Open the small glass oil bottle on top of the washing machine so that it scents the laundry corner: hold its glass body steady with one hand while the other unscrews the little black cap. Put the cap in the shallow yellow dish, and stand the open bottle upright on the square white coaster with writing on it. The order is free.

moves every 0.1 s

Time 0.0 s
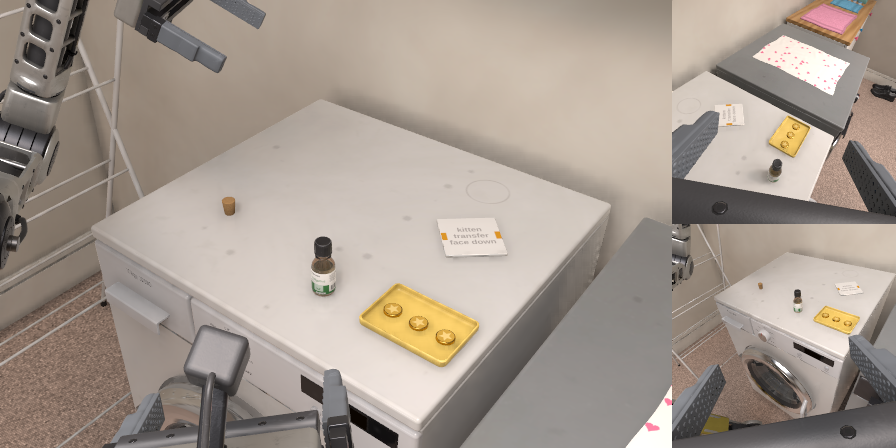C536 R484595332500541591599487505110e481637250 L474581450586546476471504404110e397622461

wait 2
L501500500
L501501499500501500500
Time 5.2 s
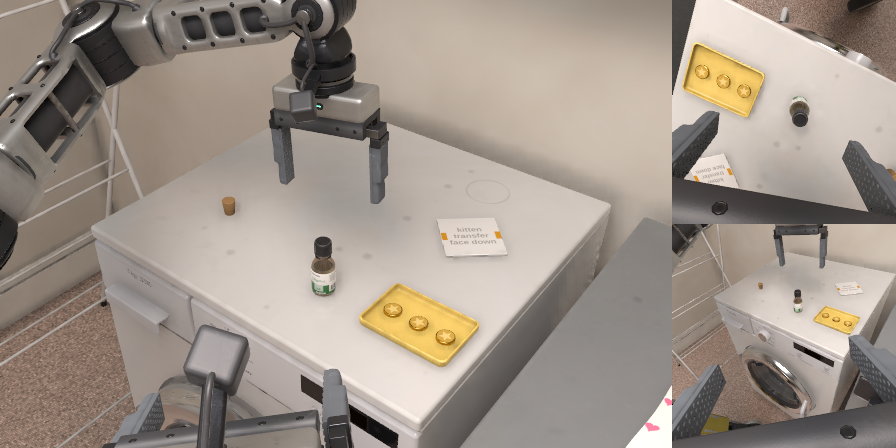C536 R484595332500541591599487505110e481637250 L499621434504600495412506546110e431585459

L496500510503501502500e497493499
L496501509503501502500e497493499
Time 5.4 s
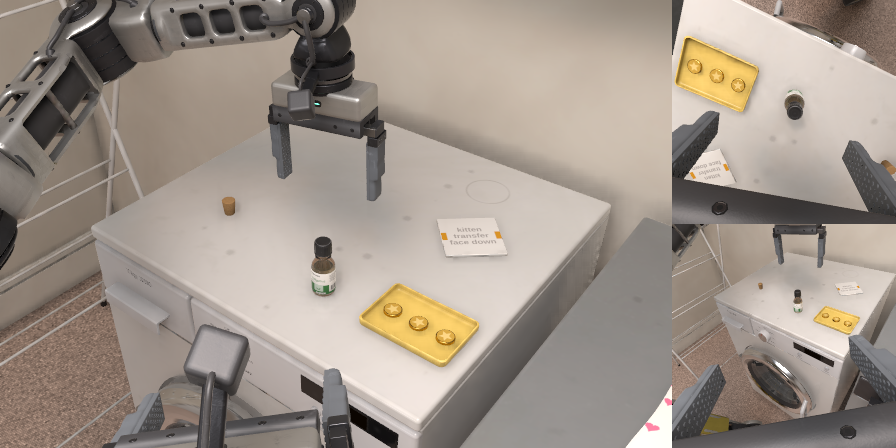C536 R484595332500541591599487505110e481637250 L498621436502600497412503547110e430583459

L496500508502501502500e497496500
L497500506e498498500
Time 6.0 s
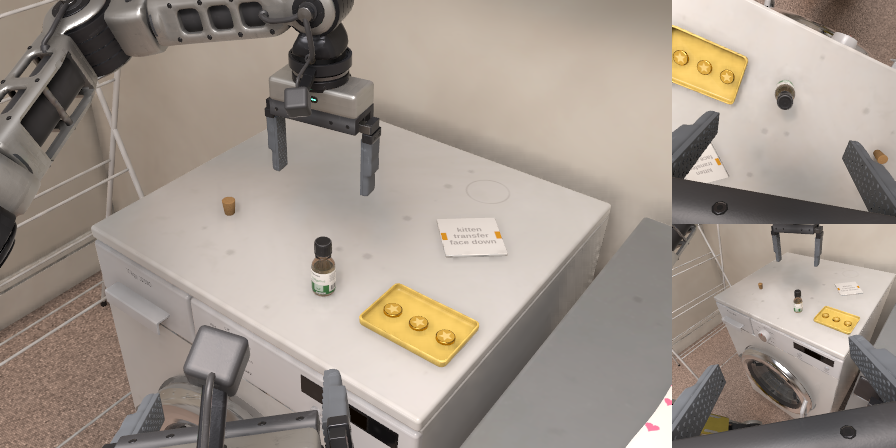C536 R484595332500541591599487505110e481637250 L496621439500600500413500549110e428582459

hold
R500501501 L500501500500501500492
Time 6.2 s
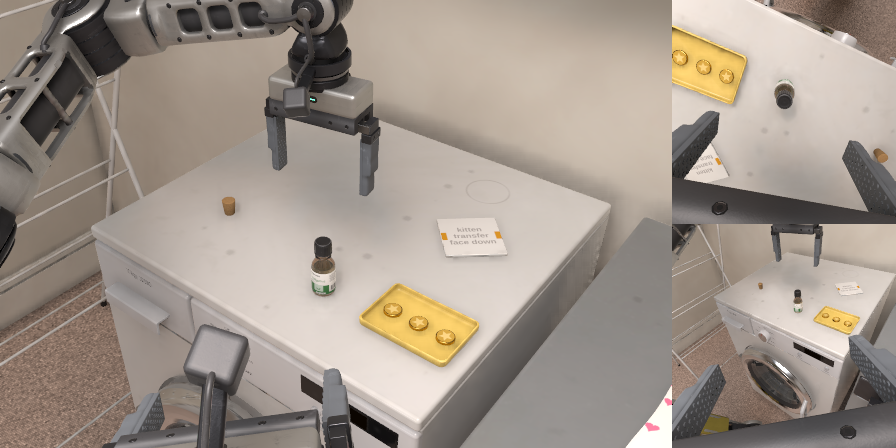C536 R484595332500541591599487505110e481637250 L496621439500600500413500549110e428582459

R500504509501500500500 L500506500500505500500
R500508519502500501493 L500512500500512500478
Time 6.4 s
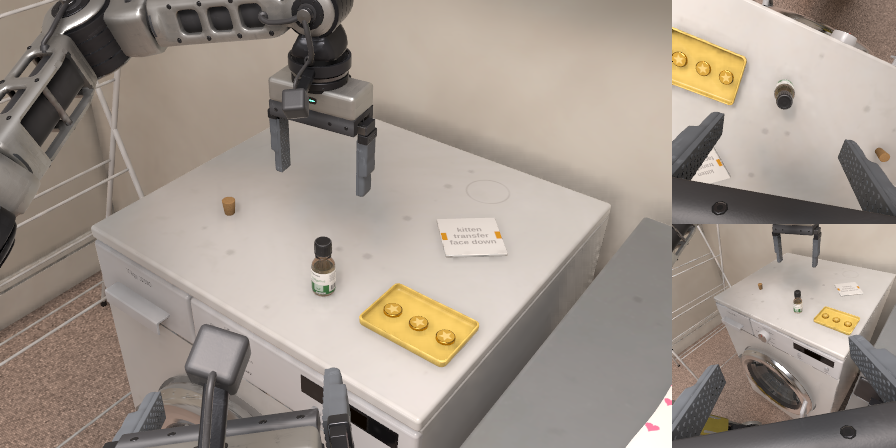C536 R484596334500541591599487505110e481637250 L496622439500600500414500552102e428582459

R500515535503501502500 L500518500500521500500
R500521548505501502491 L501522500500529501479
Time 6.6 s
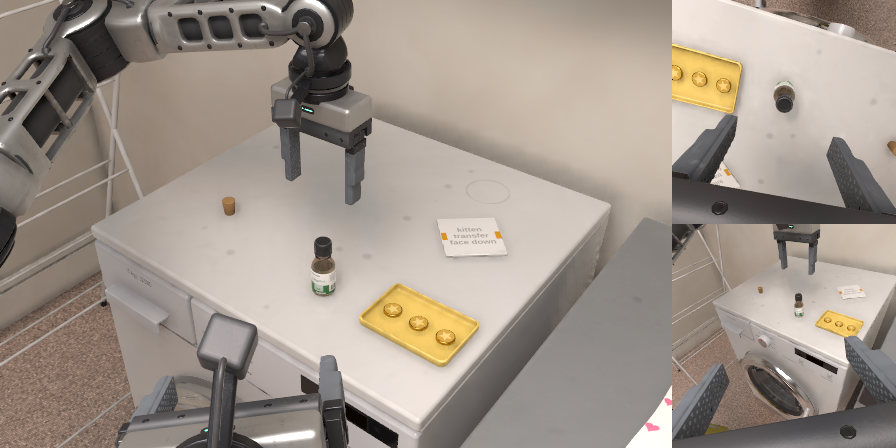C536 R484599341500539592599488505103e481640254 L496625439500600500423500564081e428584459

R499523554507501502500 L501524500500533501500
R499524555508502503491e491528536 L500523500500532500491
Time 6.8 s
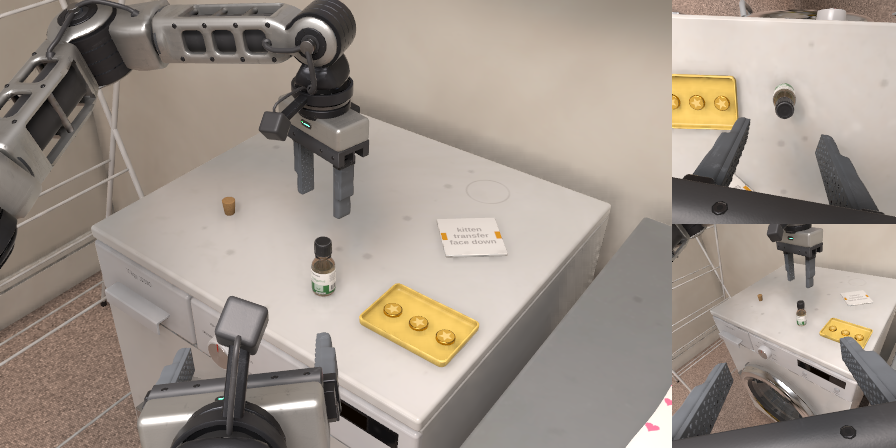C536 R484604352500534594599490504096e480645261 L497631439499600500441500581060e428586460

R499524555509502503500e487529537 L499520500500525500500
R500524556509501503492e483528536 L500516500500516500500
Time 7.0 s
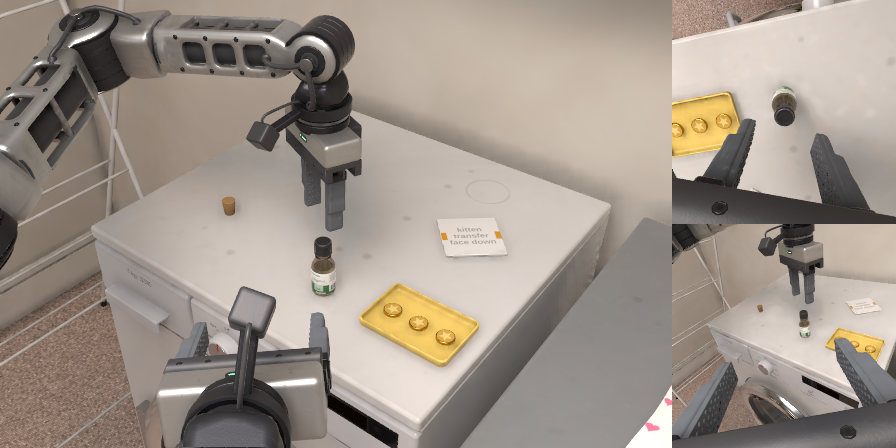C536 R484609364501528596600492502087e478651269 L496635439500600500459500591050e428588460

R500526555509501504500 L500509500500507500500
R500528553509502504492
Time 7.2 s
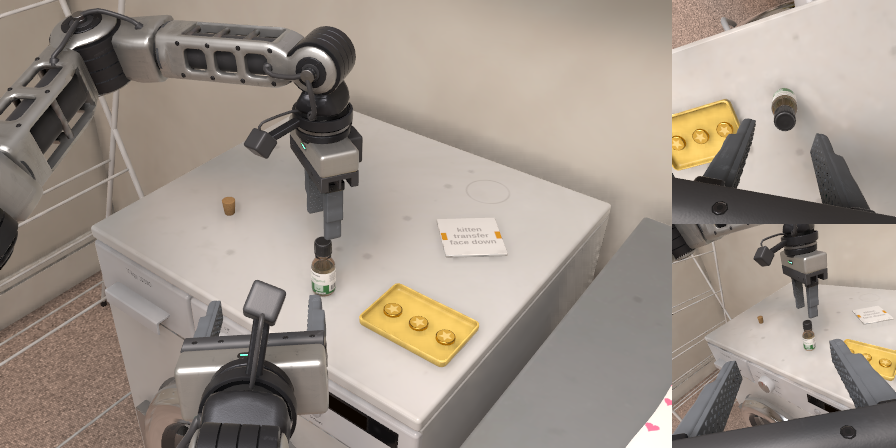C536 R484614377500522598600495501079e474657276 L496638439499600500464500593050e428588460

R500534548509502503500
R500541542508501503495
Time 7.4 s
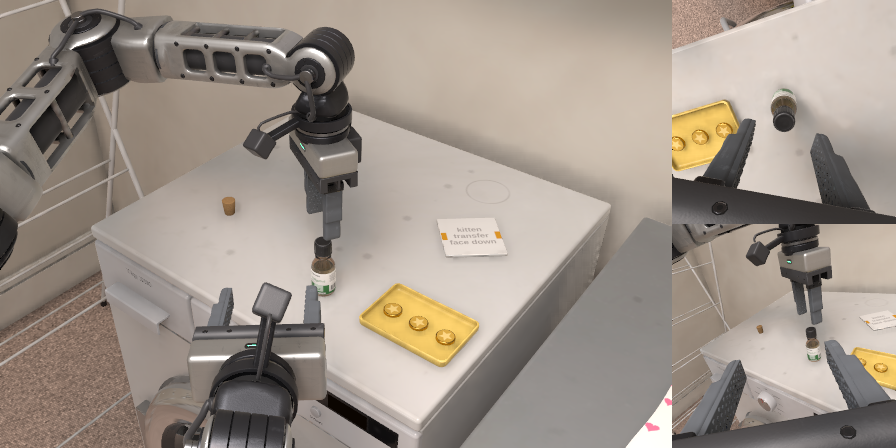C536 R484621387501515599600497500071e468662282 L496638439500600500464500593050e428589460

R500547535506501502500
R500549527504501502500
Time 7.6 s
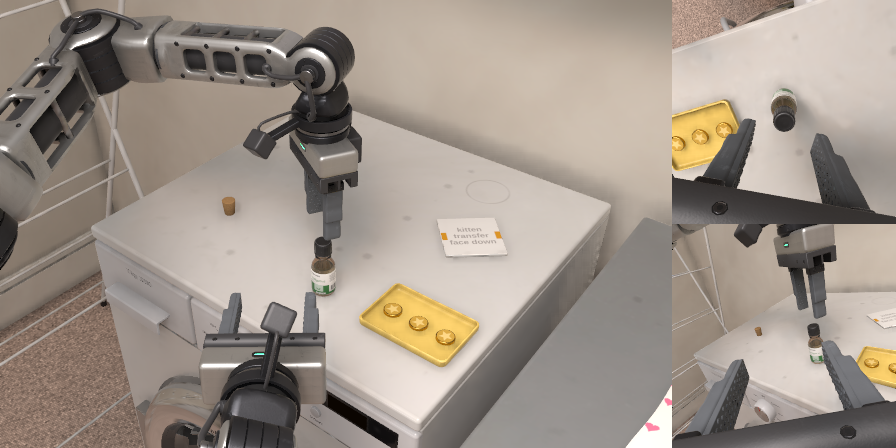C536 R484631395501511599600499499066e462666285 L496638439500600500464500593050e428589460

R501540517
R501528510501500500500
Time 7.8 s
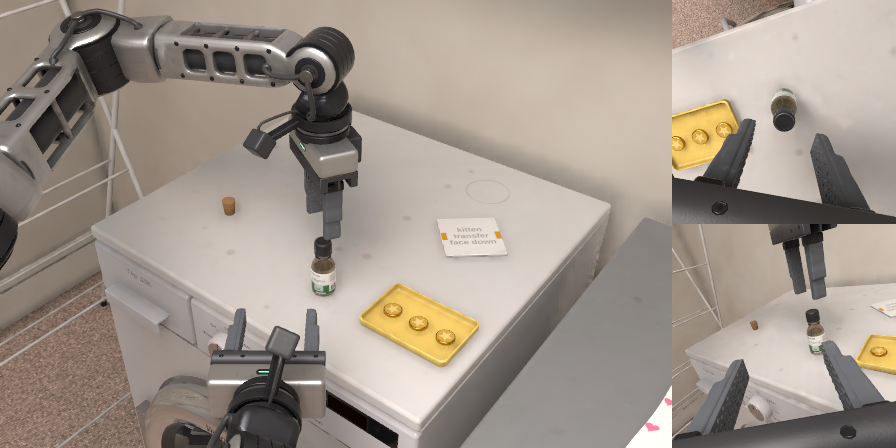C536 R484640399501509600600500499066e459668285 L496638439500600500464500593050e428589461

R501514504
R501505501
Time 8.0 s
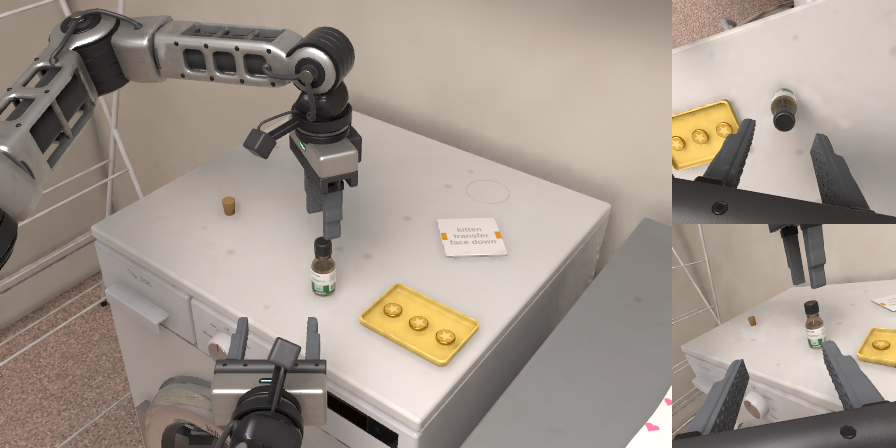C536 R484644400501508600600500499066e458668285 L496638439500600500464500593050e428589461

hold
hold
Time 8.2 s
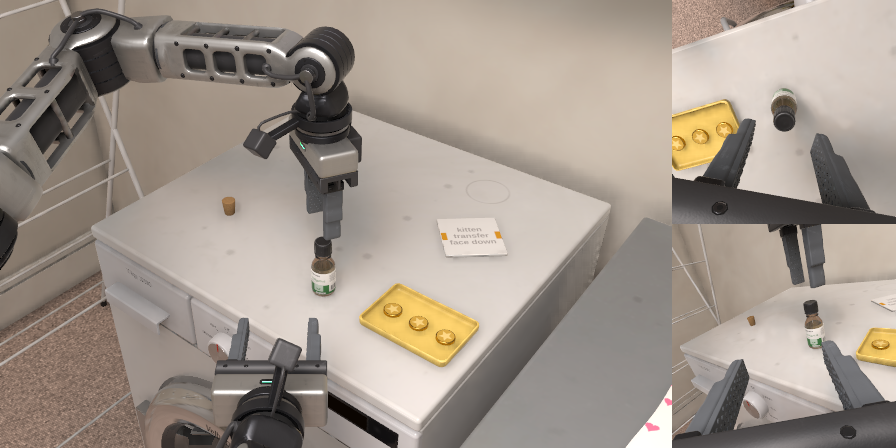C536 R484644400501509600600500499066e458668285 L496638439500600500464500593050e428589460

L500506500500501500497
L500512499500501500493
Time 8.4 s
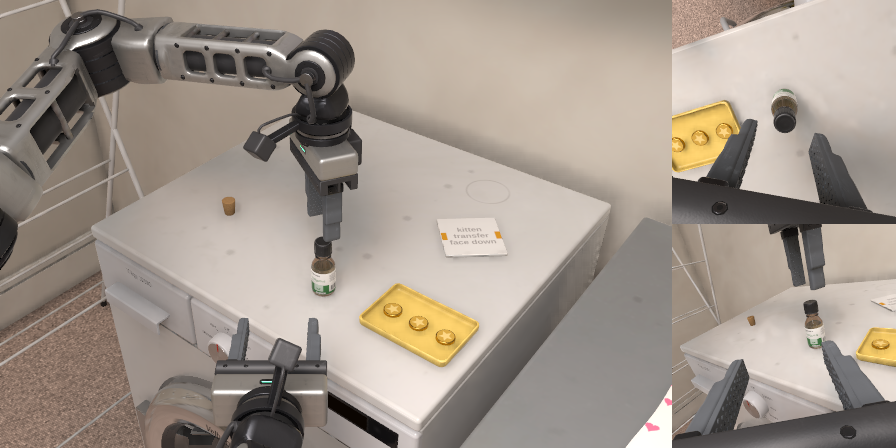C536 R484644400501509600600500499066e458668285 L496639439500600500465500594043e428589461

L500519500500500500500
L500521500
